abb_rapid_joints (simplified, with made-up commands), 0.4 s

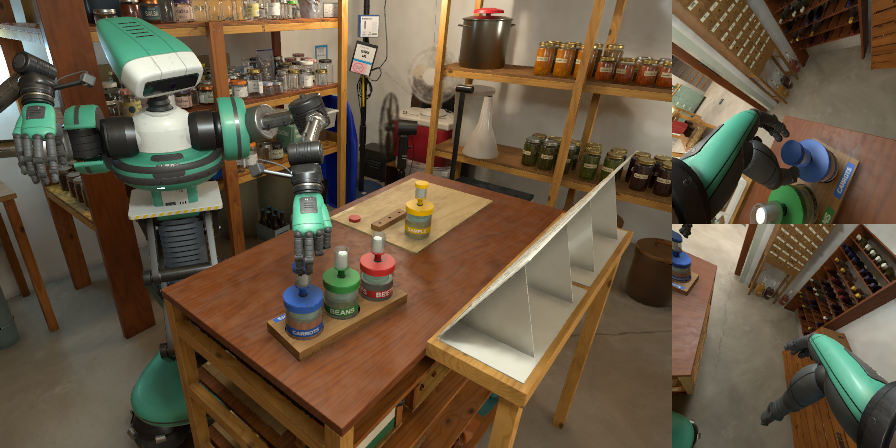R joints 98 64 -47 128 -94 109 -122, 376 -211 357, 0 0 -100, 100 0 0, 96, tips 15 -12 123, 21 106 124, 4 106 125, -13 107 122, -28 104 102. L joints -62 139 63 67 103 -51 14, 673 260 206, -1 -1 -100, -98 19 0, 49, tips 15 -15 124, 23 -78 126, 7 -79 125, -10 -40 66, -21 -40 59. Torso joints 286. Base. Camera 1440 76 686, -85 28 -45, 31 95 0
T_ROB_R: MoveAbsJ [98.1,63.8,-46.6,127.8,-93.8,108.6,-122.2], v10, fine, tool0;
T_ROB_R: g_MoveTo 96.0;
T_ROB_R: Set_thumb [15.0,-12.0,123.1];
T_ROB_R: Set_index [21.1,105.7,124.2];
T_ROB_R: Set_middle [4.0,106.3,125.3];
T_ROB_R: Set_ring [-12.5,106.7,121.6];
T_ROB_R: Set_little [-28.1,104.4,102.2];
T_ROB_L: MoveAbsJ [-62.0,139.4,63.1,66.8,102.9,-50.8,13.7], v10, fine, tool0;
T_ROB_L: g_MoveTo 48.6;
T_ROB_L: Set_thumb [14.9,-14.8,124.2];
T_ROB_L: Set_index [23.5,-78.2,125.8];
T_ROB_L: Set_middle [6.7,-78.6,125.4];
T_ROB_L: Set_ring [-9.7,-40.0,65.9];
T_ROB_L: Set_little [-21.1,-39.5,58.7];
Set_torso [286.0];
Set_base [0.0,0.0,0.0];

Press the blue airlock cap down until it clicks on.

T_ROB_L: MoveAbsJ [-61.3,139.8,63.7,66.0,103.8,-52.1,12.6], v40, fine, tool0;
T_ROB_L: g_MoveTo 20.7;
T_ROB_L: Set_thumb [15.0,-30.7,124.3];
T_ROB_L: Set_index [23.5,-65.6,125.9];
T_ROB_L: Set_middle [6.7,-65.4,125.4];
T_ROB_L: Set_ring [-9.7,-39.7,65.4];
T_ROB_L: Set_little [-21.5,-39.5,59.4];
Set_base [0.1,0.0,0.0];
